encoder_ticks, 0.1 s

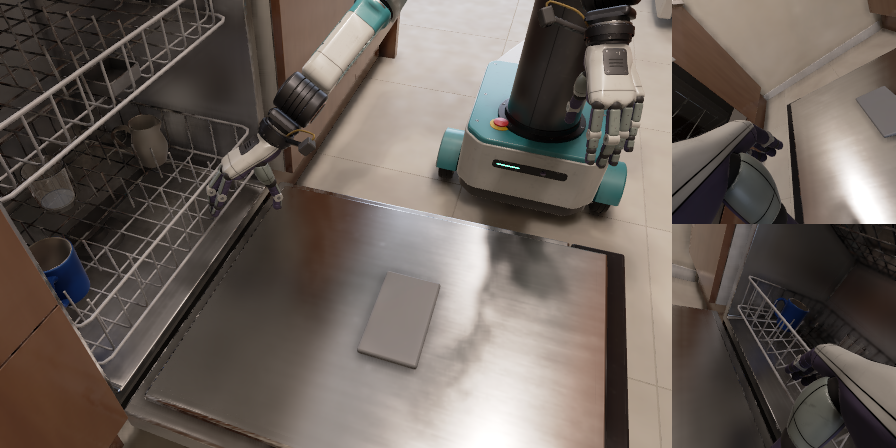R joints 27 17 13 47 -20 -24 61, 541 -486 67, 17 1 -98, 59 -80 10, 93, tips 15 -10 122, 21 103 119, 4 105 123, -12 105 119, -28 102 98. L joints -9 -7 -28 119 -43 -70 44, 381 40 243, 0 0 -100, -94 -34 0, 93, tips 15 10 122, 21 -103 119, 4 -105 123, -13 -106 119, -28 -102 98. Torso joints 133. Camera 1151 -82 725, -67 -25 -70, -35 94 0
2358,2236,2192,2582,1816,1770,2743,93,15,-10,122,21,103,119,4,105,123,-12,105,119,-28,102,98,1949,1969,1726,3399,1562,1253,2546,93,15,10,122,21,-103,119,4,-105,123,-13,-106,119,-28,-102,98,133

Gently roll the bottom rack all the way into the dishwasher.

2377,2240,2203,2552,1800,1776,2753,93,15,-10,122,21,103,119,4,105,123,-13,105,119,-30,104,97,1949,1969,1726,3399,1562,1253,2546,93,15,10,122,21,-103,119,4,-105,123,-13,-106,119,-28,-102,98,133
